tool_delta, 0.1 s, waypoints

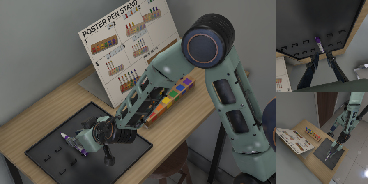R -191 999 771, -53 71 47, -67 0 -75, 28. Camera 1067, 0 72 70, 100 0 0

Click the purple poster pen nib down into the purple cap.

R501501501500500501500
